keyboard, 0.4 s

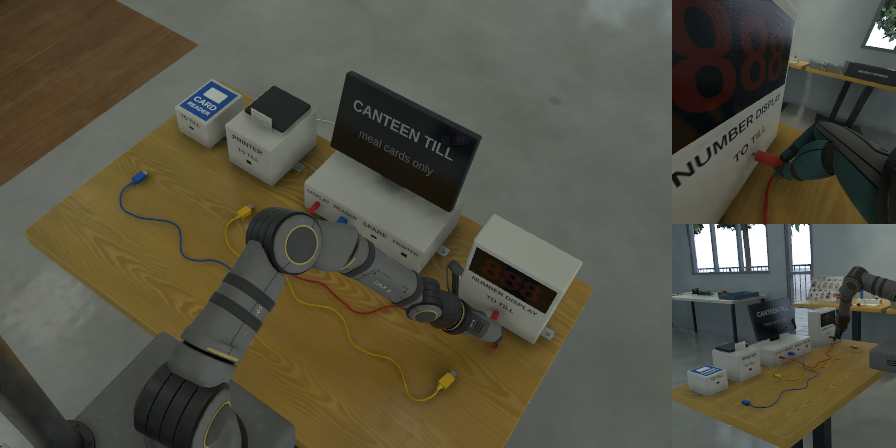R 341 1129 619, 33 83 46, 81 1 -59, 0, tips 6 38 104, 14 42 105, 5 37 57. Base. Camera 1913, 3 80 60, 100 -4 0

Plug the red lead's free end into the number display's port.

> middle 0 0 -1
